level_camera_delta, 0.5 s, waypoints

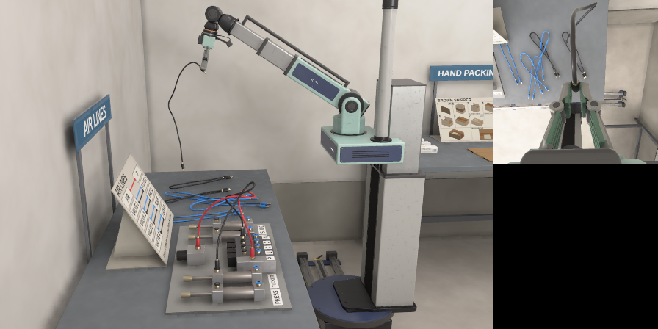R -193 222 2310, -22 98 -1, -6 0 100, 12. Base. Camera 1591, 0 28 96, 100 1 0

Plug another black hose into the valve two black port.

R500500500500500500489 B500500500
